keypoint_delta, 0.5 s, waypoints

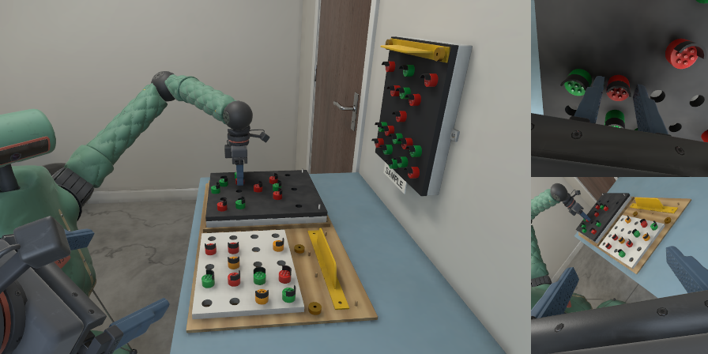R -156 251 304, 34 40 85, 78 37 -49, 110. L -80 488 1064, 1 100 0, 9 0 -100, 37. Base. Camera 561, 0 41 91, 100 -1 0

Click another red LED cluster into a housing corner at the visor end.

R500500501 L495454470495500500505500500 B500500500
